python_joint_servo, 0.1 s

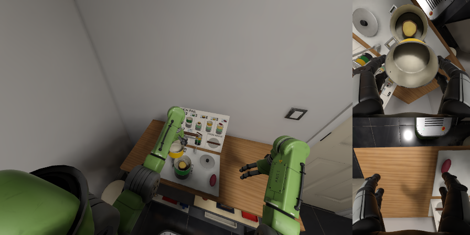R joints 14 -23 92 46 116 152 12, 467 -294 218, 0 0 -100, 0 100 0, 126, tips 18 -74 147, 18 74 147, -18 74 147, -18 -74 147. L joints -6 -6 83 36 58 -146 18, 532 156 218, 1 1 -100, -70 72 0, 100, tips 19 59 147, 18 -57 147, -18 -56 147, -18 58 147. Torso joints 833. Base. Camera 114 24 828, 72 22 -65, 29 -96 0
right.servo_j([0.244, -0.401, 1.601, 0.797, 2.028, 2.659, 0.213])
right.gripper.move(0.126)
right.move_thumb(0.018, -0.074, 0.147)
right.move_index(0.018, 0.074, 0.147)
right.move_middle(-0.018, 0.074, 0.147)
right.move_ring(-0.018, -0.074, 0.147)
left.servo_j([-0.099, -0.110, 1.442, 0.631, 1.009, -2.552, 0.320])
left.gripper.move(0.100)
left.move_thumb(0.019, 0.059, 0.147)
left.move_index(0.018, -0.057, 0.147)
left.move_middle(-0.018, -0.056, 0.147)
left.move_ring(-0.018, 0.058, 0.147)
torso.move(0.833)
base.move(0.000, 0.000, 0.000)

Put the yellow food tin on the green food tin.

right.servo_j([0.244, -0.402, 1.604, 0.796, 2.027, 2.661, 0.212])
left.servo_j([-0.190, -0.255, 1.556, 0.654, 1.017, -2.547, 0.470])
left.gripper.move(0.085)
left.move_thumb(0.019, 0.054, 0.148)
left.move_index(0.018, -0.044, 0.148)
left.move_middle(-0.018, -0.043, 0.148)
left.move_ring(-0.018, 0.042, 0.148)
torso.move(0.832)
